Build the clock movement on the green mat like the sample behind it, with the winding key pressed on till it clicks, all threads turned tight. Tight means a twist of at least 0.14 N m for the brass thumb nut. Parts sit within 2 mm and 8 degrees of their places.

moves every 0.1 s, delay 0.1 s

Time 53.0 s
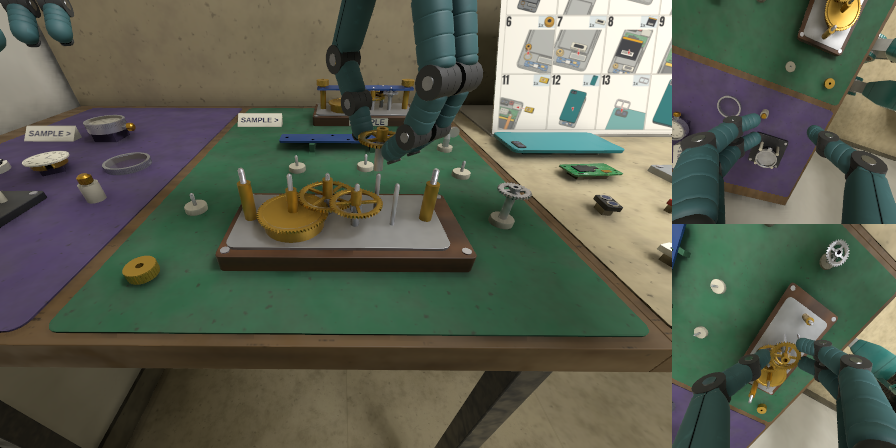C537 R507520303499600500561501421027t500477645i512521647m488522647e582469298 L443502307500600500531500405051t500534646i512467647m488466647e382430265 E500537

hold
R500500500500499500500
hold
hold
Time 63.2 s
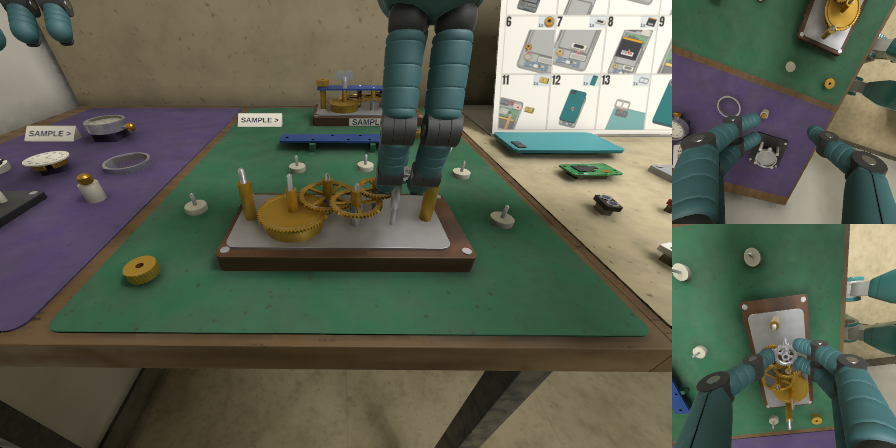C537 R511525298500600500493500400019t500481645i512518647m488518647e585473296 L443502307500600500531500405051t500534646i512467647m488466647e382430265 E500537

R500502500t500499500i500501500m500501500
Rt500498500i500503500m500503500
hold
Rm500503500
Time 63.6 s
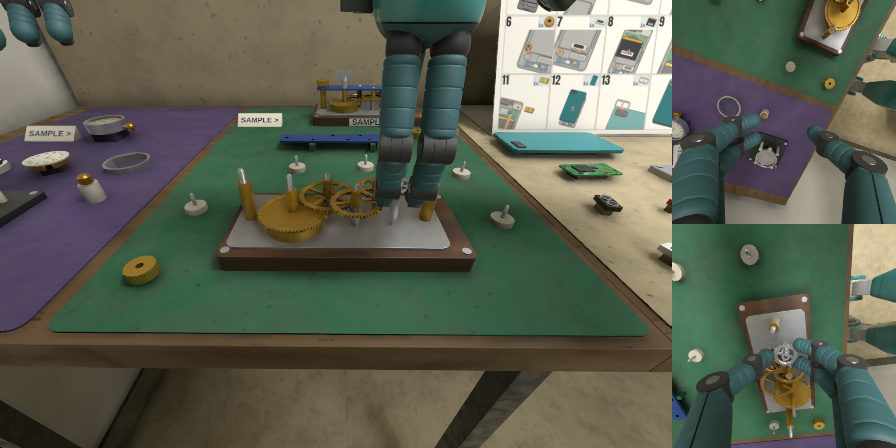C537 R511527298500600500492500400021t500480645i512519647m488519647e585474296 L443502307500600500531500405051t500534646i512467647m488466647e382430265 E500537

Rm500501500
Rt500499500
hold
hold
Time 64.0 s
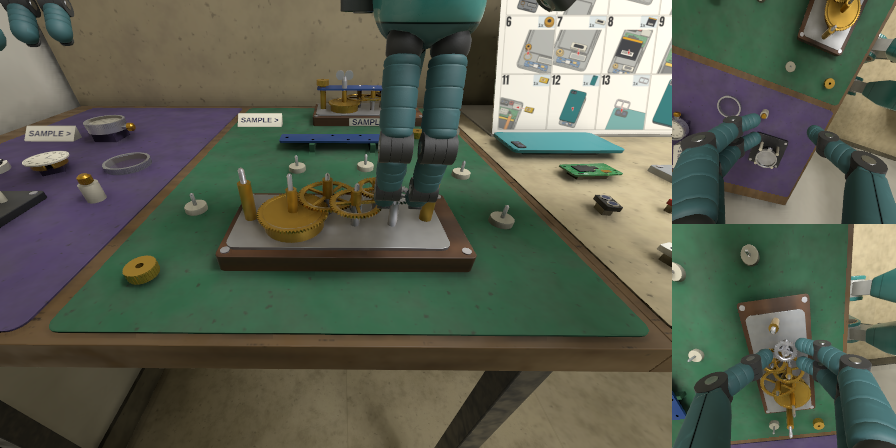C537 R511527298500600500492500400024t500479645i512520647m488521647e585474296 L443502307500600500531500405051t500534646i512467647m488466647e382430265 E500537

hold
hold
R500490501
R499481504
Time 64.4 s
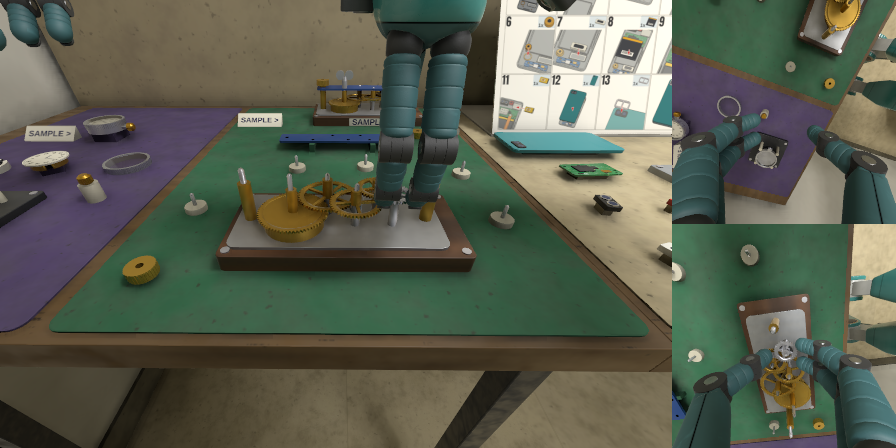C537 R511527298500600500492500400025t500478645i512520647m488521647e585474296 L443502307500600500531500405051t500534646i512467647m488466647e382430265 E500537

R496480518500499500500
R492486534t500496500i500504500m500503499
R489496546500498501500t500490500i500509500m500509499
R489506553500497501500t500491500i500509500
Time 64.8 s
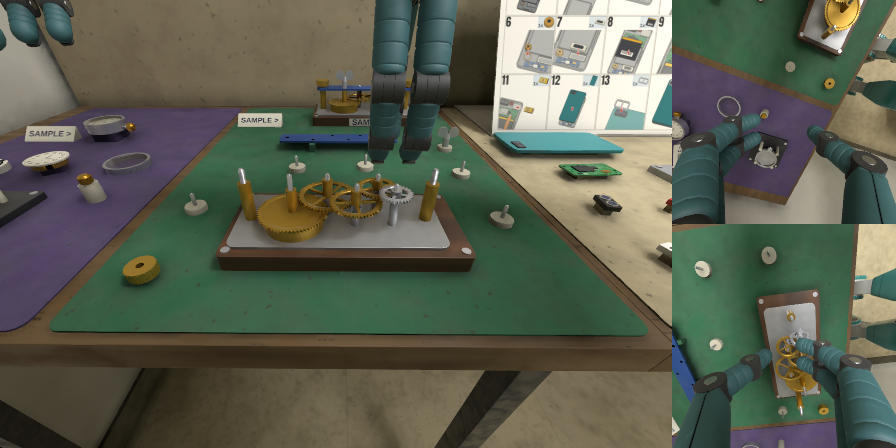C537 R509520306500600499493500400026t500478645i512521647m488521647e583469298 L443502307500600500531500405051t500534646i512467647m488466647e382430265 E500537

R489510555501497500500
R488511556501498500500
R488511555501498500500
R488511554502498501500
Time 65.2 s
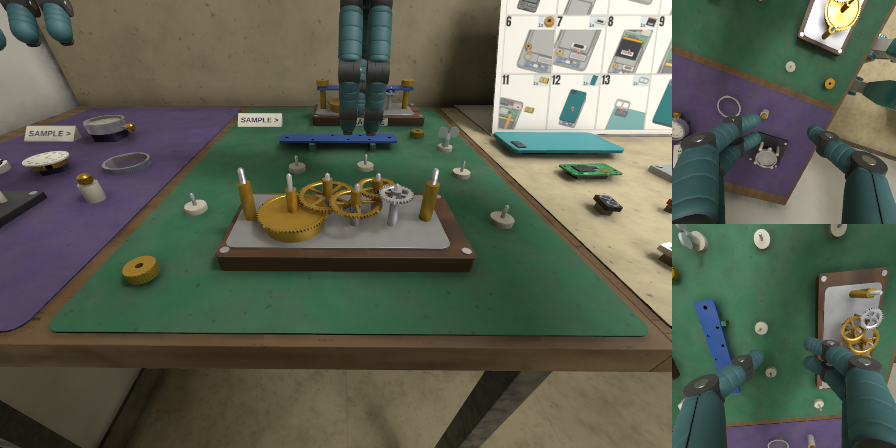C537 R504523329500600499497499400043t500469645i512530647m488530646e572470300 L443502307500600500531500405051t500534646i512467647m488466647e382430265 E500537

R489510549502498501500
R491509541502498500500
R494505528
R497503516501499500500
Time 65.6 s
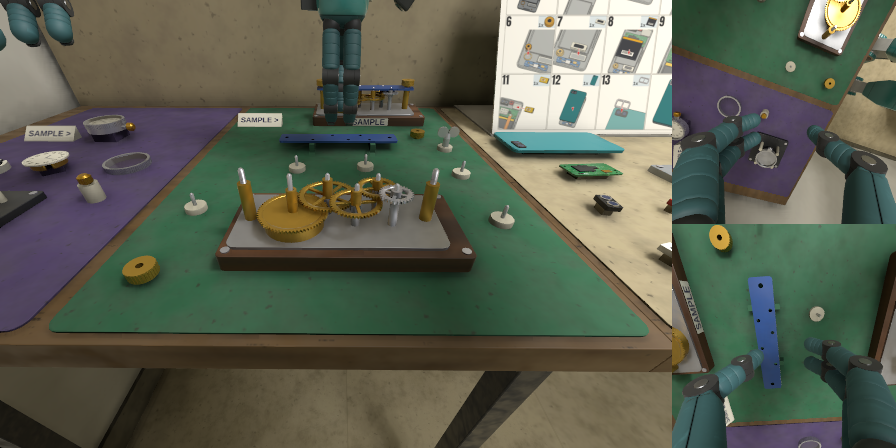C537 R499528349500600499500499400044t500469645i512530647m488530646e556470301 L443502307500600500531500405051t500534646i512467647m488466647e382430265 E500537

R499502507
R499501502
hold
hold
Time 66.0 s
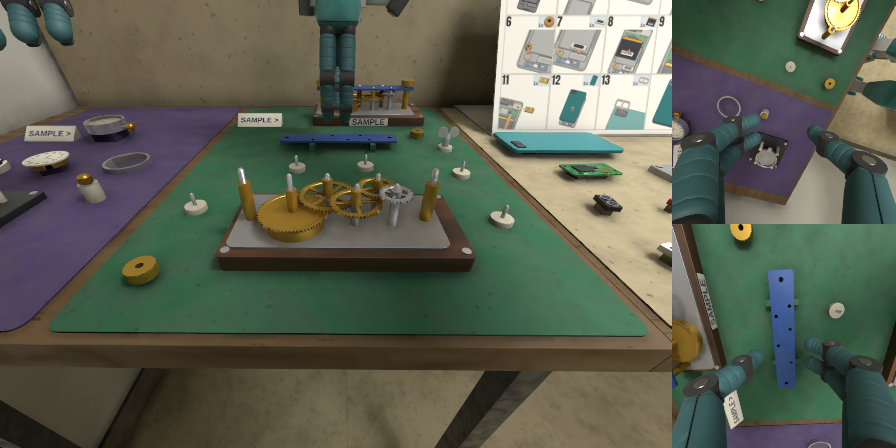C537 R498529353500600500501500400044t500469645i512530647m488530646e551469301 L443502307500600500531500405051t500534646i512467647m488466647e382430265 E500537

hold
hold
R501507500t500501500i500498500
R502515500t500505499i500496499m500497500
R502519499t500501500i500499500m500499500
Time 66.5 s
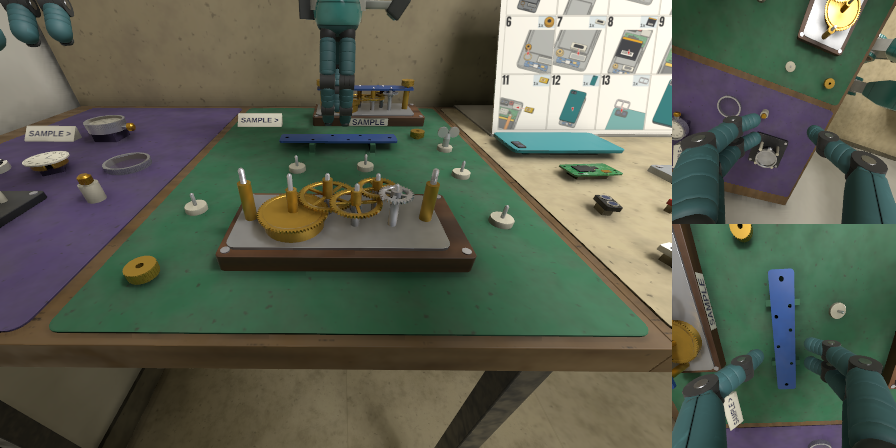C537 R498531353500600500501500400043t500469645i512529647m488530646e552470301 L443502307500600500531500405051t500534646i512467647m488466647e382430265 E500537

R502518500t500504499i500497499m500497499
R501515500t500501500i500498500m500498500
R501512500t500502500
R500506500t500505499i500496499m500496500
